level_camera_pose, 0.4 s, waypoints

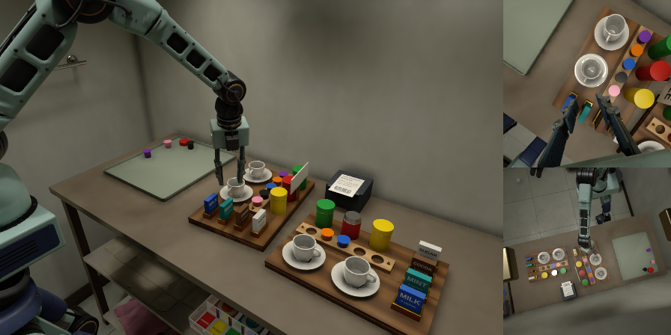R -68 498 846, -4 98 17, 97 0 23, 43. Base. Camera 1424, -1 49 87, 100 1 0
R483625462496598517597500523043 B500500500

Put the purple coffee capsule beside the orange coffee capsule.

R455625492499598517600500508043
